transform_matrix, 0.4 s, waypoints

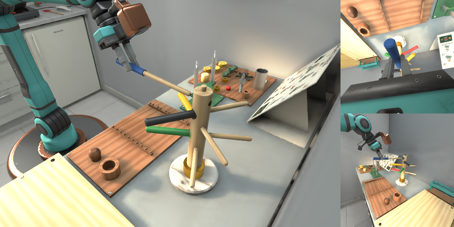R 645 178 290, 53 7 -85, -12 99 0, 18. Camera 1182 -145 580, -60 52 -61, 67 74 -2
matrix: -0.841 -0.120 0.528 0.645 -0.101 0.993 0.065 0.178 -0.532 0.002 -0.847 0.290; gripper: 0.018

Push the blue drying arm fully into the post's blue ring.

matrix: -0.840 -0.120 0.528 0.661 -0.105 0.993 0.060 0.181 -0.532 -0.005 -0.847 0.291; gripper: 0.000
